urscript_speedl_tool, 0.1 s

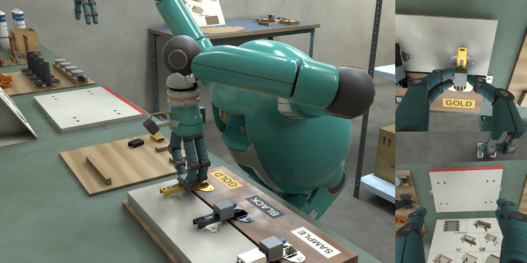R -369 156 1493, 0 100 0, 51 0 -86, 126, tips 0 -75 146, 12 74 147, -12 74 147. L -27 387 793, 1 100 -1, -50 2 86, 25, tips 0 20 145, 12 -22 146, -12 -22 146. Base. Camera 447, -1 35 94, 100 2 0

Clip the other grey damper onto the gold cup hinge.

speedl(in_tool([0.000, 0.000, 0.000, 0.00, 0.00, 0.00]), a=5) # right
rq_move(0) # right
set_thumb([0.000, 0.000, 0.000]) # right
set_index([0.000, 0.000, 0.000]) # right
set_middle([0.000, 0.000, 0.000]) # right
speedl(in_tool([0.000, 0.008, -0.069, 0.00, 0.00, 0.00]), a=5) # left
rq_move(184) # left
set_thumb([0.000, 0.000, 0.000]) # left
set_index([0.000, 0.000, 0.000]) # left
set_middle([0.000, 0.000, 0.000]) # left
set_base([0.000, 0.000, 0.00])
